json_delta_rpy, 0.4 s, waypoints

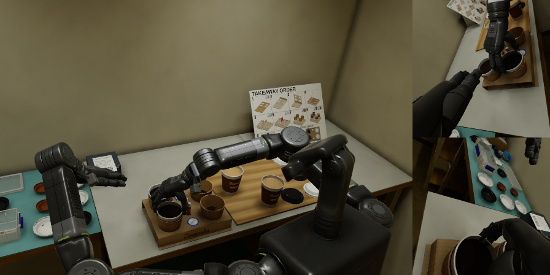R 480 176 106, 0 0 -100, 63 78 0, 77, tips 15 2 125, 24 94 126, 6 93 126, -10 43 56, -22 42 51. L 501 399 220, 0 0 -100, -43 90 0, 30, tips 56 -104 75, 26 -143 96, 4 -153 102, -18 -145 97, -40 -123 85. Base. Camera -311 611 933, 70 -49 -51, -54 -84 7

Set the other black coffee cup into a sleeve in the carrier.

{"right": {"position": {"x": -0.1, "y": -0.3, "z": -0.9}, "grip": 0.86, "thumb": {"thumb_x": -0.1, "thumb_y": -2.8, "thumb_z": -0.3}, "index": {"index_x": 0.2, "index_y": 4.3, "index_z": -0.2}, "middle": {"middle_x": 0.0, "middle_y": 4.3, "middle_z": 0.0}, "ring": {"ring_x": -0.3, "ring_y": -0.6, "ring_z": 0.1}, "little": {"little_x": 0.5, "little_y": -0.4, "little_z": 0.0}}, "left": {"position": {"x": 0.3, "y": 0.5, "z": -0.4}, "rotation": {"roll": 0.1, "pitch": 0.0, "yaw": 0.0}, "grip": 0.30, "thumb": {"thumb_x": -0.4, "thumb_y": -0.3, "thumb_z": -0.3}, "index": {"index_x": -0.2, "index_y": -0.2, "index_z": -0.2}, "middle": {"middle_x": -0.1, "middle_y": 0.3, "middle_z": 0.2}, "little": {"little_x": 0.9, "little_y": 0.2, "little_z": -0.1}}, "base": {"forward": -1.0, "left": -0.4, "turn_left": 0.0}}
